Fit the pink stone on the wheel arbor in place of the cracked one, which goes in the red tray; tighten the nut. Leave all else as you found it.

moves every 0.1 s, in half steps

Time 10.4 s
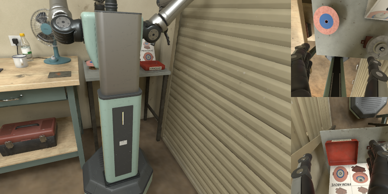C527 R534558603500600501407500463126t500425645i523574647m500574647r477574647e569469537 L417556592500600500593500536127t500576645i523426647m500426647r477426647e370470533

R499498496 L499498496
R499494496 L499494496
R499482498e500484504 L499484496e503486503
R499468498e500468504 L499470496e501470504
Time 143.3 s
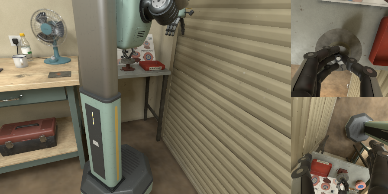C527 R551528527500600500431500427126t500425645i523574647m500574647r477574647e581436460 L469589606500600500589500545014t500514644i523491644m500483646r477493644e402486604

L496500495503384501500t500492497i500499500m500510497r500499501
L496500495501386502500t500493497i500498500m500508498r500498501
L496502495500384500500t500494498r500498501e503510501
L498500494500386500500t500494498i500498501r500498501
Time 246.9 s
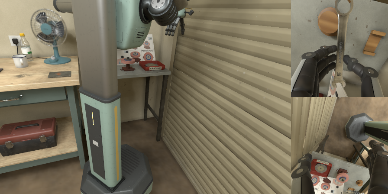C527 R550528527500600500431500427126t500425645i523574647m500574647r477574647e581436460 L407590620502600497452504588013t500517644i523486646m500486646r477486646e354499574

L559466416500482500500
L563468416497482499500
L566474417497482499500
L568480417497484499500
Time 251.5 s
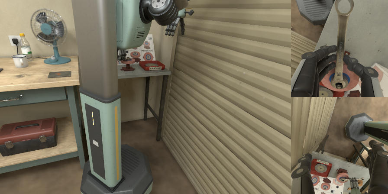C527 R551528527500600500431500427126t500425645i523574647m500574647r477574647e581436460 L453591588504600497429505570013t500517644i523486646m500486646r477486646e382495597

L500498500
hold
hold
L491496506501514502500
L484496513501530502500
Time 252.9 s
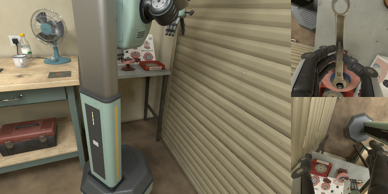C527 R551528527500600500431500427126t500425645i523574647m500574647r477574647e581436460 L449591593503600495451505587013t500516644i523484647m500485647r477486646e379495595

L484496524503532501500t500485493m500512495r500510496
L484498526503530501500
L485498528502530499500
L488498529500530500500
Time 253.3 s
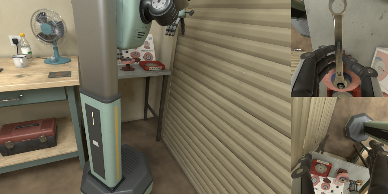C527 R551528526500600500431500427126t500425645i523574647m500574647r477574647e581436460 L447591597502600495472505596013t500515643i523482647m500484647r477486646e377495594

L489498526503524501500t500486494i500516494m500514495r500510497
L491498521503516501500
L496498510503502501500
L496496501503490501500
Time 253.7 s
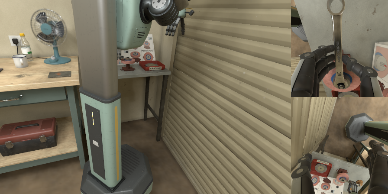C527 R551528526500600500431500427126t500425645i523574647m500574647r477574647e581436460 L446591599501600494483506598013t500514643i523481647m500484647r477486647e378495595

hold
L497498503
L497498503502500499500t500488495i500514495
Lr500510496
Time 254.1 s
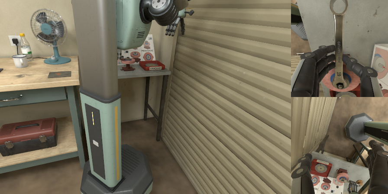C527 R551528527500600500431500427126t500425645i523574647m500574647r477574647e581436460 L446591599501600495479505598013t500515644i523483647m500484647r477485647e377495594

L498498501502498499500t500489495m500513495
L500498496503488501500
L502498488503480501500
L502498488500486500500i500511496m500511496r500509497
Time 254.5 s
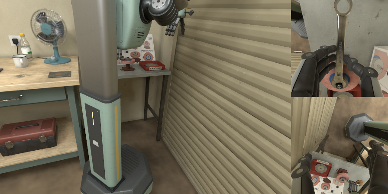C527 R551528527500600500431500427126t500425645i523574647m500574647r477574647e581436460 L447591598501600496471504596013t500517644i523486646m500486647r477486647e377495594

Lt500485494i500509497
Lm500510496
hold
hold
L496498495
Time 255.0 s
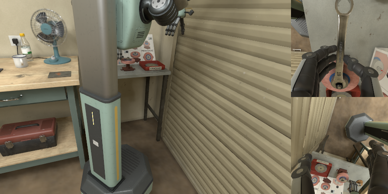C527 R551528527500600500431500427126t500425645i523574647m500574647r477574647e581436460 L447591597501600496469505595013t500517644i523486646m500486647r477486647e377495594

L493498494
L493496492
L492496490
L492498490
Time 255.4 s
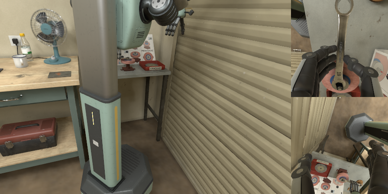C527 R550528527500600500431500427126t500425645i523574647m500574647r477574647e581436460 L445591596501600496469505595013t500517644i523486646m500486647r477486647e376495593

L493498492
hold
hold
hold
L491490493
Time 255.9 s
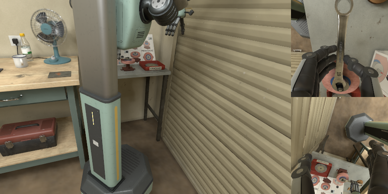C527 R551528527500600500431500427126t500425645i523574647m500574647r477574647e581436460 L444591596501600495469505595013t500517644i523486646m500486647r477486647e375496593

L484482487
L481470484
L480462487
L471466499
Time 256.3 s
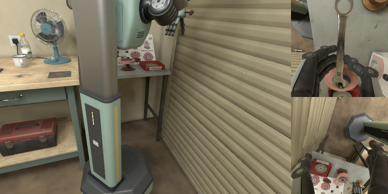C527 R550528527500600500431500427126t500425645i523574647m500574647r477574647e581436460 L440586593501600496469505595013t500517644i523486646m500486647r477486647e370495589

L459474516
L442480538500498500500
L430486556e458504461
Re502498506 L430492561e468498468
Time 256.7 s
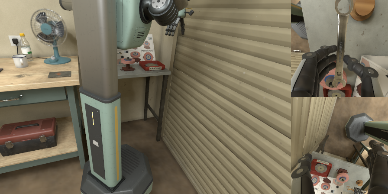C527 R551528527500600500431500427126t500425645i523574647m500574647r477574647e581436460 L430582600502600496468504595013t500517644i523486646m500486647r477486647e360496581

Re501502504 L432498562e478496477
L435504563e484502483
L434508567
L434514567
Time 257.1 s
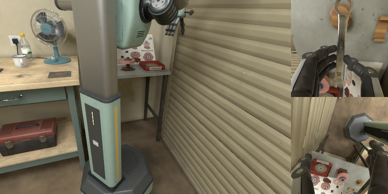C527 R550528527500600500431500427126t500425645i523574647m500574647r477574647e582436460 L415582615502600496468505595013t500517644i523486646m500486647r477486647e356496577

L433520570
L437528568
L441536567501498502500
L444542564
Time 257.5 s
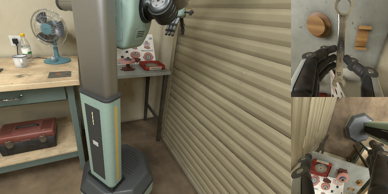C527 R550528527500600500431500427126t500425645i523574647m500574647r477574647e582436460 L399589632502600495468505595013t500517644i523486646m500486647r477486647e358496579

L449550561
L458556556
L469556545e535518533
Re496500501 L481544527503500501500
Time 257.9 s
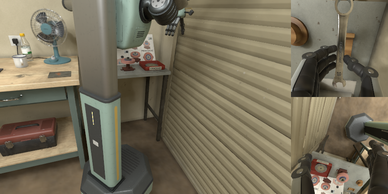C527 R550528527500600500431500427126t500425645i523574647m500574647r477574647e581437460 L390600644501600495468505594013t500517644i523486646m500486647r477486647e366497586

L490530513e519514516
L497512503
L499504496
hold
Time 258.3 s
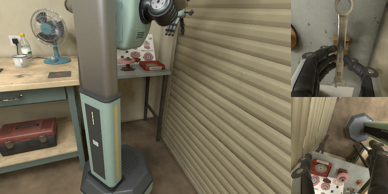C527 R550528527500600500431500427126t500425645i523574647m500574647r477574647e581437459 L388607647501600495468505595013t500517644i523486646m500486647r477486647e368499588

L501496497
hold
L500506496
L500516496502500499500
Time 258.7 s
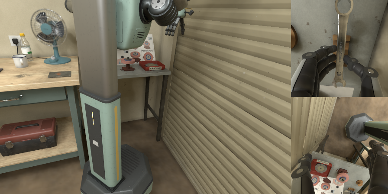C527 R550528527500600500431500427126t500425645i523574647m500574647r477574647e581437459 L389608647501600496468504595013t500517644i523486646m500486647r477486647e368499588

L500520496
L500516496
L501512497
L500512496t500487495i500507497m500508497r500507497
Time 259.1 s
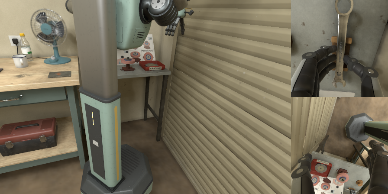C527 R550528527500600500431500427126t500425645i523574647m500574647r477574647e581437459 L388613647501600496468504595013t500517644i523486646m500486647r477486647e369501588

L501506497t500495498i500503499m500503499r500503499
Lt500501500i500499500m500499500r500499500
hold
Li500499500m500499500r500499500
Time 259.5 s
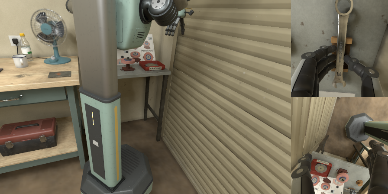C527 R550528527500600500431500427126t500425645i523574647m500574647r477574647e581437459 L389613647501600496468504595017t500519644i523485647m500485647r477485647e369501589

Lt500501500i500499500m500499500r500499500
Lt500502500i500498500m500498500r500498500
Lt500506500i500494500m500494500r500494500
Lr500494500
Lt500503500
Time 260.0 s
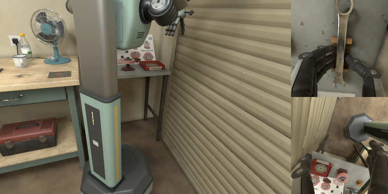C527 R550528527500600500431500427126t500425645i523574647m500574647r477574647e581437459 L389613647501600496468504595027t500524645i523479647m500480647r477479647e369501589

hold
hold
L500476496
L500454496
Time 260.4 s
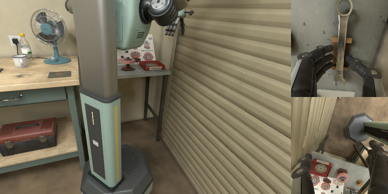C527 R550528527500600500431500427126t500425645i523574647m500574647r477574647e581437459 L389610647501600496468504595028t500524645i523478647m500479647r477478647e368500588

L505442491
L510436481t500502500i500498500m500498500r500498500
L525440460t500505500i500494500m500494500r500494500
L539448437t500508500i500491500m500491500r500491500
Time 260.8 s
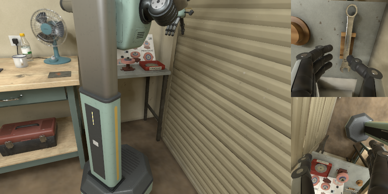C527 R550528527500600500431500427126t500425645i523574647m500574647r477574647e581437459 L391599643501600497468503595032t500526645i523476647m500476647r477476647e362498583

L547452423503502501500t500510500i500489500m500489500r500489500
L548454420t500512500i500489500m500489500r500489500
L548456420t500512500i500489500m500488500r500489500
L548460427500500500500t500511500i500490500m500490500r500491500
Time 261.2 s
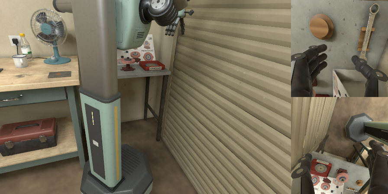C527 R550528527500600500431500427126t500425645i523574647m500574647r477574647e581437460 L402588624501600499468501595060t500539645i523462647m500462647r477462647e354500574

L535474447
L519486471500500500500
L510490483i500499500e500492500
L509492484e500492500
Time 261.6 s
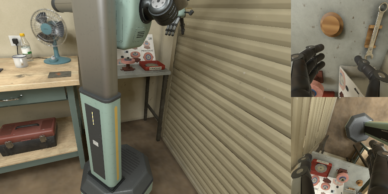C527 R550528527500600500431500427126t500425645i523574647m500574647r477574647e581436460 L406584618500600500468501595070t500544645i523457647m500457647r477458647e352499572

L509492484500500500500e500496500
L509492484e497500499
L509490484e497498499
Re501500502 L508490482e501484502
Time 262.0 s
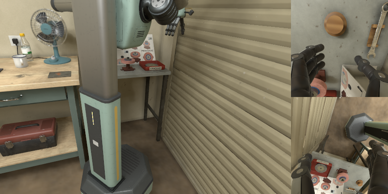C527 R550528527500600500431500427126t500425645i523574647m500574647r477574647e581436460 L408583615501600500468500595070t500545645i523457647m500457647r477458647e352499571

L510490483e501486502
L511490480501500502500e501490502
L516488476e500494500
Re501502502 L520484468e501482502
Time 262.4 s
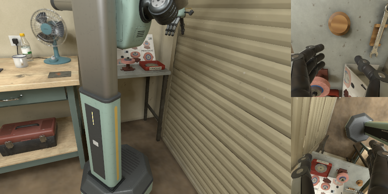C527 R550528527500600500431500427126t500425645i523574647m500574647r477574647e581436460 L410582612500600500468500595070t500545645i523457647m500457647r477458647e352497571

Re501504502 L525480460e503478501
L529478449500500500500e503476501
L533476448e501476502
L529480454e501482504
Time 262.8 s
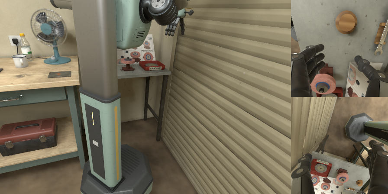C527 R550528527500600500431500427126t500425645i523574647m500574647r477574647e582436460 L415579604500600500468500595070t500545645i523457647m500457647r477458647e352493571

L517488472e504492505
hold
L499500498500500500500
L499500498
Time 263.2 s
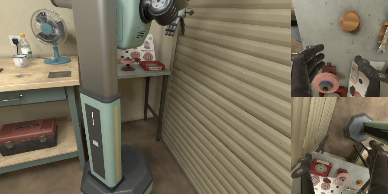C527 R551528527500600500431500427126t500425645i523574647m500574647r477574647e581436460 L416578602500600500468500595070t500545645i523457647m500457647r477458647e352492572

hold
hold
hold
hold
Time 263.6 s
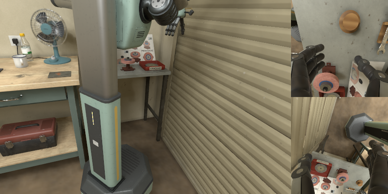C527 R550528527500600500431500427126t500425645i523574647m500574647r477574647e581436460 L416578602500600500468500595070t500545645i523457647m500457647r477458647e352492572

hold
hold
hold
hold
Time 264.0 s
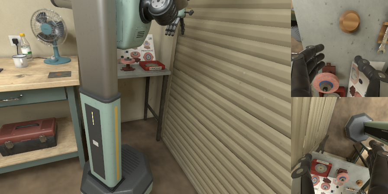C527 R550528527500600500431500427126t500425645i523574647m500574647r477574647e581436460 L416578602500600500468500595070t500545645i523457647m500457647r477458647e352492572

done
